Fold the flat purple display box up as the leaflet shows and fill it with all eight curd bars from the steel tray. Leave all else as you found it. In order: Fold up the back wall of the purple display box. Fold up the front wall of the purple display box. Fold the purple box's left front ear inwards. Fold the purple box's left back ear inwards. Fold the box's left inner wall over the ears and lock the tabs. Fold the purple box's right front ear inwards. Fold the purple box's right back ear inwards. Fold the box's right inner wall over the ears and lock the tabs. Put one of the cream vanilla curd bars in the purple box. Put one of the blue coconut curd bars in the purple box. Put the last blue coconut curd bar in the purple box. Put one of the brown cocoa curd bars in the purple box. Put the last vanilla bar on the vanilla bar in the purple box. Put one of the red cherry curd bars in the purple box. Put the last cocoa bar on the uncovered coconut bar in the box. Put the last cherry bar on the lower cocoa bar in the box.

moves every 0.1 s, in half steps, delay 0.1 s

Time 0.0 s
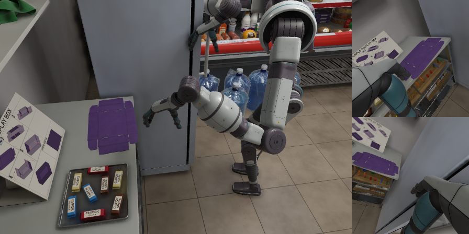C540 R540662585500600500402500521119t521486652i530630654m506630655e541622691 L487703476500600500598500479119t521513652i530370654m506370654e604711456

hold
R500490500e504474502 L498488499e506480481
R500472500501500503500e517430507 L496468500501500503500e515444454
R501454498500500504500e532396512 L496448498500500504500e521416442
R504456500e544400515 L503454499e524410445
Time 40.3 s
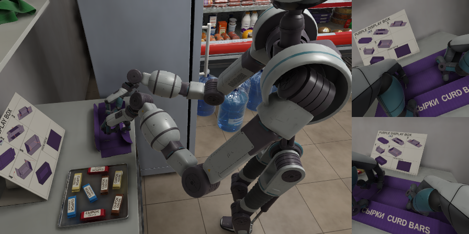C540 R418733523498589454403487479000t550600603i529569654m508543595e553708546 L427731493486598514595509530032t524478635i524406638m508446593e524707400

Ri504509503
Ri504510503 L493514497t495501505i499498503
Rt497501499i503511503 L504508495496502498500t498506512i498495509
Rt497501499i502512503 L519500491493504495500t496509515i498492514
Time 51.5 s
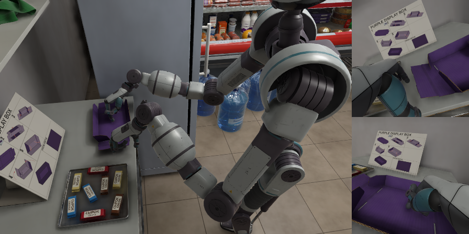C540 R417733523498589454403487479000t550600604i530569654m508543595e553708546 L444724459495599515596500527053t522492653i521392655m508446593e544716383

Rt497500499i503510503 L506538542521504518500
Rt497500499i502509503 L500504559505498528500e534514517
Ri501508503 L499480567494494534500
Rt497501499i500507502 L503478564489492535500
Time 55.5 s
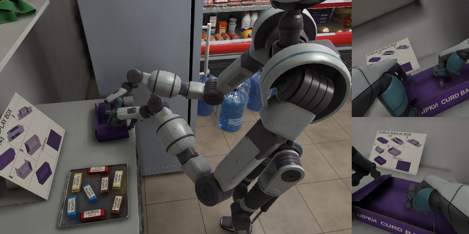C540 R417733523498589454403487479000t551599604i531569654m508543595e553708546 L432722495453587514587544521056t522496653i521394655m508446593e537715396

Ri498509503 L512502481500472524500t498495501
Ri497510502 L510504478502466516500t499492500i501504500m500500498e529514534
L506508476503464508500t499493500m500500496e521510542
Ri499509502 L502508481503472503500
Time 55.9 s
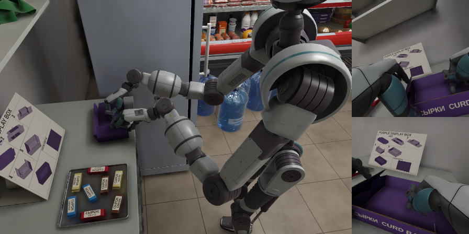C540 R417733523498589454403487479000t550599604i529570655m508543595e553708546 L435720490439579505575555538053t522494654i521395655m508446592e545719399

Ri501509502 Lm500500497
Ri503509502 L491508500498504499500m500500497
Ri504510502 L484506513494520498500m500500497
Ri504509503 L479506517493530495500t500495500m500500496
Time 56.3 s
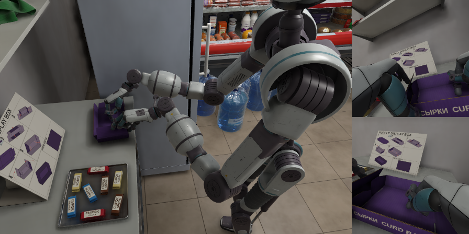C540 R417733523498589454403487479000t550600604i530570654m508543595e553708546 L435720490439579503572555542051t521493653i522397655m508446587e546719403

Ri503505503 L478508521494534489500t502496500i500499500
Ri501502502 L474512519498530480500t503497500i500498500e464482467
Ri500501501 L472514518501522472500t503498501i500497500m501500500
Rt497501499i499502501 L475514513501514468500i500497500m500500502
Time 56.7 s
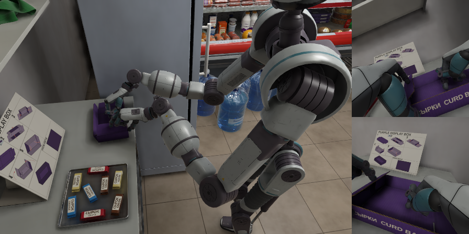C540 R417733523498589454403487479000t551599605i531569655m508543595e553708546 L433721494449585512585548523053t519495653i521396655m508446584e541717396

Ri498503501 L479516513499510467500t502497501m500500503
Ri497504502 L484516511498506471500t502495500i501500500m500500503
Ri498505502 L488514508496502474500t502492500i501504500m500500501
Ri499506502 L491514505495500476500
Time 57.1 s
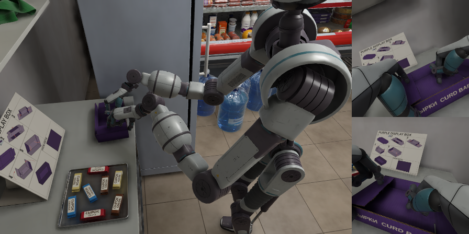C540 R417733522498589454403487479000t550599605i528568654m508543595e553708546 L431723496468594514594529517055t520495653i521393655m509446587e534713399

Rt497501499i501508502 L489514504495498476500t501492500i500506500m500500499e474486524
Ri503508502 L491514505497498481500t501491500i500507500m500500498e479488517
Ri503509502 Lt501491500i500508500m500500496
Ri504508502 L495514502t501493500i501506500
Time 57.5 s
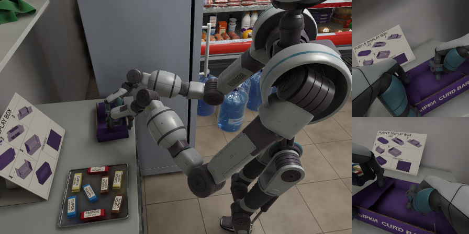C540 R417733523498589454403487479000t550599605i529570655m508543595e553708546 L430724496479597511597519517052t520492653i521394655m509446586e530711403

Lt501495500i501505500
Rt497500499 Lt501497500i501503500
Rt497500500i501506502 L494512499501500498500t501498500m500500502
Ri500503502 L494510499503502508500i500502500m500500504
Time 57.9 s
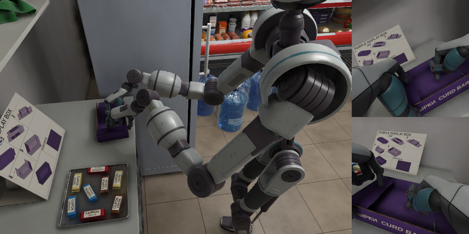C540 R417733523498589454403487479000t551600604i531571655m508543595e553708546 L430724496479597511597519517052t520492653i521394654m509446583e530711403

Rt497500500i498501501 L494506498504502515500t501498500m500500505
Ri497500501 L494502498507502518500m500500504
Ri497499500 L495500496506498522500m500500503
Ri498498500 L499500493503496528500i501500500m500500502
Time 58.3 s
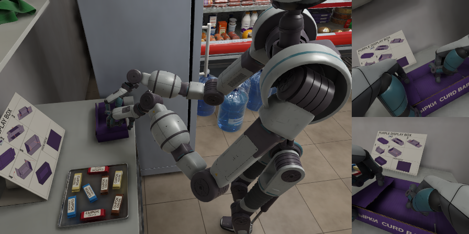C540 R417733522498589454403486479000t550599605i529570655m508543595e553708546 L430723496468594514594529517054t522495653i521395654m509446588e533713400

Rt497501499i500498499 L504498491502492531500m500500502
Ri501499499 L508500486501488533500t499495501e534516482
Ri503501500 L509500484500482530500
Ri503500499 L511502481500472524500
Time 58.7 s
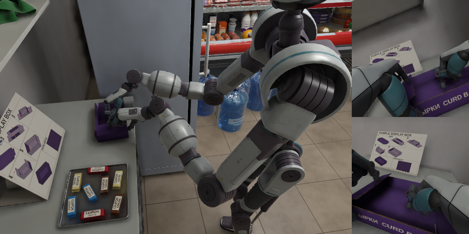C540 R417733522498589454403486479000t550600605i529570654m508543595e553708546 L432721494448584513584548524057t524497653i522395654m509446591e539716396

L509504480502466516500m500500501
Rt497500499i502500500 L508506477503464508500i499500500
Rt497500500i500499501 L504506482503472503500
Rt497500500i499495500 L498506488
